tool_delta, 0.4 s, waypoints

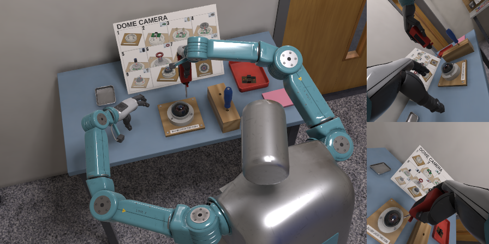R -38 1221 1120, -1 100 -1, -27 1 96, 36, tips 20 22 125, 23 73 125, 6 72 125. L -217 1335 1003, 22 93 31, -55 38 -75, 90, tips 15 6 124, 24 -99 126, 7 -99 125. Base. Camera 1487, -3 81 59, 100 4 0

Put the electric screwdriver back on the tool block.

R500500499500500500485t502529491i498486496m500487496 L505494495502499499501t500500500i500499500m500500500 B500500500
